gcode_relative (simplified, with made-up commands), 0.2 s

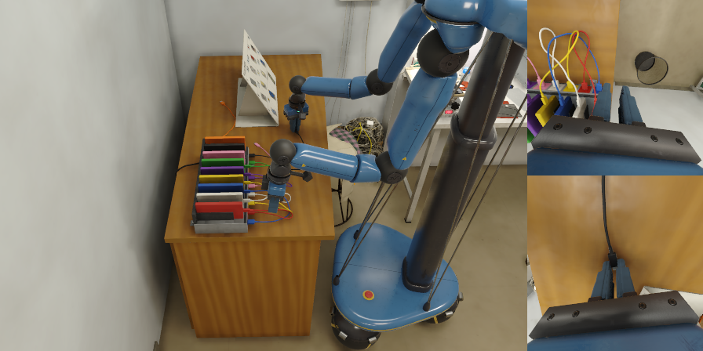R 487 -302 772, 4 -6 -100, 82 57 0, 11. L 467 294 905, 12 2 -99, -11 99 1, 18. Base. Camera 291 1222 1915, 16 -71 -68, -98 -20 -1

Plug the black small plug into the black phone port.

T1 G91 G1 X-2.0 Y3.4 Z16.3 A0.0 B0.0 C0.0 S0.0
